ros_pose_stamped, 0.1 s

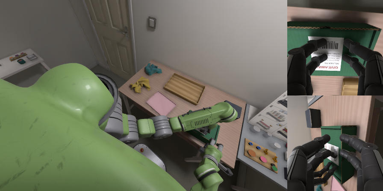R 406 -207 135, 79 -14 -59, -60 -7 -79, 18, tips 18 -17 147, 18 17 147, -18 17 147, -18 -16 146. L 483 -111 93, 3 1 -100, -11 99 0, 32, tips 19 24 147, 18 -25 147, -18 -24 147, -18 24 146. Base. Camera 85 46 763, 42 37 -83, 66 -75 0
right_pose: {position: {x: 0.4065, y: -0.2069, z: 0.1349}, orientation: {x: -0.630, y: 0.632, z: -0.369, w: 0.260}}
right_gripper: {position: 0.0176}
right_thumb: {thumb_x: 0.0184, thumb_y: -0.0167, thumb_z: 0.1469}
right_index: {index_x: 0.0184, index_y: 0.0170, index_z: 0.1469}
right_middle: {middle_x: -0.0184, middle_y: 0.0172, middle_z: 0.1465}
right_ring: {ring_x: -0.0184, ring_y: -0.0165, ring_z: 0.1462}
left_pose: {position: {x: 0.4827, y: -0.1107, z: 0.0934}, orientation: {x: -0.057, y: 0.998, z: 0.002, w: 0.015}}
left_gripper: {position: 0.0324}
left_thumb: {thumb_x: 0.0187, thumb_y: 0.0239, thumb_z: 0.1468}
left_index: {index_x: 0.0184, index_y: -0.0245, index_z: 0.1470}
left_middle: {middle_x: -0.0184, middle_y: -0.0242, middle_z: 0.1470}
left_ring: {ring_x: -0.0184, ring_y: 0.0238, ring_z: 0.1463}
base: {forward: 0.0000, left: 0.0000, turn_left: 0.000}

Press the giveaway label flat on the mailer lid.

right_pose: {position: {x: 0.4063, y: -0.2066, z: 0.1348}, orientation: {x: -0.630, y: 0.632, z: -0.369, w: 0.260}}
right_gripper: {position: 0.0174}
right_thumb: {thumb_x: 0.0184, thumb_y: -0.0166, thumb_z: 0.1469}
right_index: {index_x: 0.0184, index_y: 0.0169, index_z: 0.1470}
right_middle: {middle_x: -0.0184, middle_y: 0.0165, middle_z: 0.1467}
right_ring: {ring_x: -0.0184, ring_y: -0.0166, ring_z: 0.1462}
left_pose: {position: {x: 0.4826, y: -0.1104, z: 0.0859}, orientation: {x: -0.057, y: 0.998, z: 0.003, w: 0.014}}
left_gripper: {position: 0.0323}
left_thumb: {thumb_x: 0.0187, thumb_y: 0.0243, thumb_z: 0.1468}
left_index: {index_x: 0.0184, index_y: -0.0244, index_z: 0.1471}
left_middle: {middle_x: -0.0184, middle_y: -0.0241, middle_z: 0.1466}
left_ring: {ring_x: -0.0184, ring_y: 0.0238, ring_z: 0.1464}
base: {forward: 0.0000, left: 0.0001, turn_left: 0.000}
